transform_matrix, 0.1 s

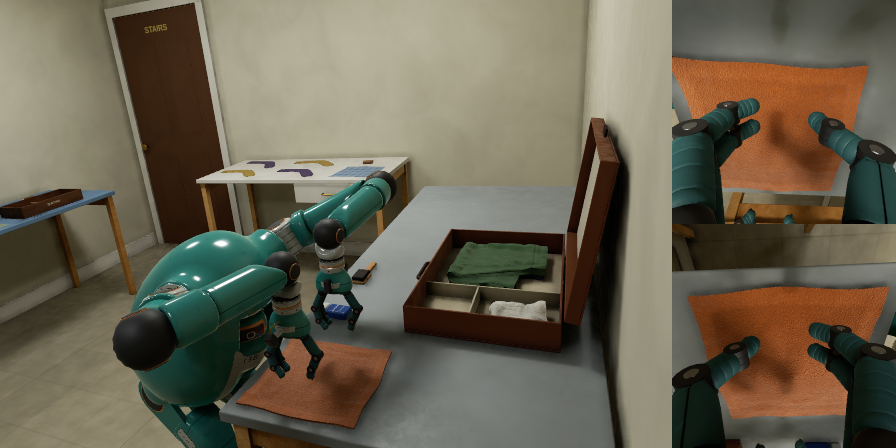R 368 -163 892, 0 -1 -100, -100 -9 0, 46, tips 0 -32 145, 12 31 146, -12 31 147. L 366 35 895, -1 0 -100, 100 7 -1, 47, tips 0 33 145, 12 -31 146, -12 -31 147. Base. Camera 916 -888 1506, -47 82 -31, 88 46 -10
right matrix: 0.088 -0.996 -0.001 0.368 -0.996 -0.088 -0.010 -0.163 0.010 0.002 -1.000 0.892; gripper: 0.046; thumb: 0.000 -0.032 0.145; index: 0.012 0.031 0.146; middle: -0.012 0.031 0.147
left matrix: -0.074 0.997 -0.008 0.366 0.997 0.074 0.004 0.035 0.004 -0.007 -1.000 0.895; gripper: 0.047; thumb: 0.000 0.033 0.145; index: 0.012 -0.031 0.146; middle: -0.012 -0.031 0.147
base: 0.000 0.000 0.000

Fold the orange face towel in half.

right matrix: 0.088 -0.996 -0.001 0.367 -0.996 -0.088 -0.010 -0.161 0.010 0.002 -1.000 0.886; middle: -0.012 0.031 0.146
left matrix: -0.074 0.997 -0.010 0.349 0.997 0.074 0.003 0.033 0.003 -0.010 -1.000 0.884; middle: -0.012 -0.032 0.147
